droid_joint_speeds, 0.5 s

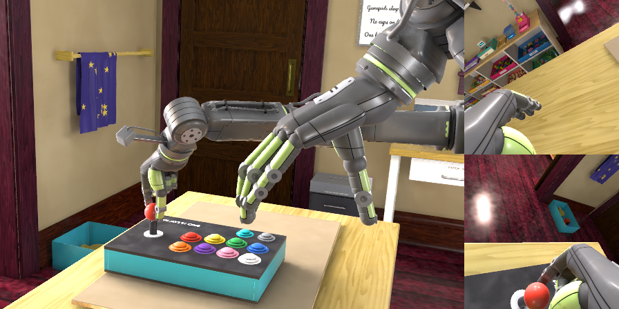R joints 87 12 -82 46 46 -93 89, 681 -199 113, 0 1 -100, 54 -84 0, 19, tips 14 22 125, 15 68 125, 6 45 62, -10 43 56, -22 42 51. L joints 101 65 -64 121 82 -97 53, 423 268 292, 0 0 -100, -100 0 0, 96, tips 15 12 123, 21 -106 124, 4 -106 125, -13 -107 122, -28 -104 102. Torso joints 371. Base. Camera 469 773 461, 6 -97 -23, -100 -8 5

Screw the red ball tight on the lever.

[0.00, 0.00, 0.00, 0.01, 0.00, 0.00, 0.00, 0.75, 0.001, -0.004, 0.000, 0.000, 0.008, 0.000, 0.000, -0.002, 0.012, 0.001, -0.005, 0.009, -0.001, -0.001, 0.005, 0.00, 0.00, 0.00, 0.00, 0.00, 0.00, 0.00, 0.00, 0.000, 0.000, 0.000, 0.000, 0.000, 0.000, 0.000, 0.000, 0.000, 0.000, 0.000, 0.000, 0.000, 0.000, 0.000, 0.000, 0.000, 0.000, 0.000]
